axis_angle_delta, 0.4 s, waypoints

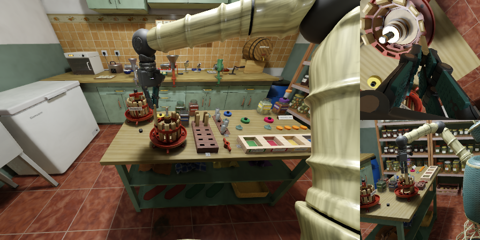R 654 31 253, -1 0 -100, -39 92 1, 9. Base. Head -9 33. Camera 138 -14 489, 83 -13 -54, -16 -99 0

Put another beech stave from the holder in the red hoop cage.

position: 0.1 -0.1 -4.1; rotation: -0.13 -0.99 0.00 0.5; gripper: 0.0
base: 0.0 0.0 0.0
